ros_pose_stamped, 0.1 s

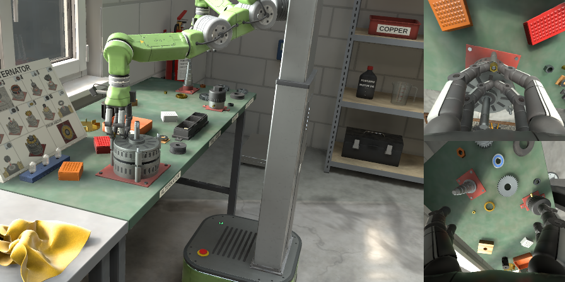R 397 -412 242, 0 0 -100, -87 49 0, 126, tips 19 -83 141, 18 82 142, -18 83 142, -18 -83 141. L 336 484 113, 0 0 -100, 17 -99 0, 11, tips 18 12 146, 18 -15 147, -18 -6 147, -18 7 147. Base. Camera -297 1672 614, 26 -90 -36, -95 -30 8
right_pose: {position: {x: 0.3974, y: -0.4121, z: 0.2416}, orientation: {x: -0.507, y: 0.862, z: 0.000, w: 0.002}}
right_gripper: {position: 0.1261}
right_thumb: {thumb_x: 0.0188, thumb_y: -0.0826, thumb_z: 0.1409}
right_index: {index_x: 0.0184, index_y: 0.0825, index_z: 0.1416}
right_middle: {middle_x: -0.0184, middle_y: 0.0827, middle_z: 0.1415}
right_ring: {ring_x: -0.0184, ring_y: -0.0827, ring_z: 0.1409}
left_pose: {position: {x: 0.3364, y: 0.4840, z: 0.1133}, orientation: {x: 0.996, y: 0.085, z: -0.001, w: 0.002}}
left_gripper: {position: 0.0107}
left_thumb: {thumb_x: 0.0183, thumb_y: 0.0118, thumb_z: 0.1462}
left_index: {index_x: 0.0184, index_y: -0.0149, index_z: 0.1470}
left_middle: {middle_x: -0.0184, middle_y: -0.0064, middle_z: 0.1470}
left_ring: {ring_x: -0.0184, ring_y: 0.0068, ring_z: 0.1471}
base: {forward: 0.0000, left: 0.0000, turn_left: 0.000}

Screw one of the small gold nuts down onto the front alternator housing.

right_pose: {position: {x: 0.3974, y: -0.4120, z: 0.2417}, orientation: {x: -0.507, y: 0.862, z: 0.000, w: 0.002}}
right_thumb: {thumb_x: 0.0188, thumb_y: -0.0833, thumb_z: 0.1405}
right_index: {index_x: 0.0184, index_y: 0.0825, index_z: 0.1415}
right_middle: {middle_x: -0.0184, middle_y: 0.0834, middle_z: 0.1417}
right_ring: {ring_x: -0.0184, ring_y: -0.0837, ring_z: 0.1412}
left_pose: {position: {x: 0.3362, y: 0.4850, z: 0.1128}, orientation: {x: 0.997, y: 0.072, z: -0.001, w: 0.002}}
left_gripper: {position: 0.0000}
left_thumb: {thumb_x: 0.0183, thumb_y: -0.0032, thumb_z: 0.1402}
left_index: {index_x: 0.0184, index_y: 0.0061, index_z: 0.1370}
left_middle: {middle_x: -0.0184, middle_y: 0.0116, middle_z: 0.1360}
left_ring: {ring_x: -0.0184, ring_y: -0.0112, ring_z: 0.1361}
base: {forward: -0.0001, left: 0.0001, turn_left: 0.000}
